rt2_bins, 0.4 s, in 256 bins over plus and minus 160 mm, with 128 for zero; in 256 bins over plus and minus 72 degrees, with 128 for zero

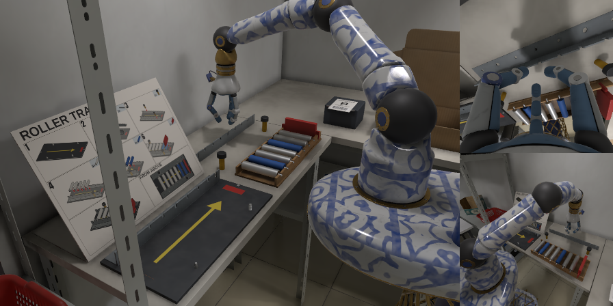R 538 -318 91, 1 0 -100, -91 -41 -1, 31, tips 0 -23 146, 20 12 147, -20 11 147. Base. Camera 186 778 562, 26 -85 -46, -96 -29 -2

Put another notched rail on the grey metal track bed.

0 129 127 124 126 132 183 199 128 128 128 128 128 128 128 128 128 128 128 128
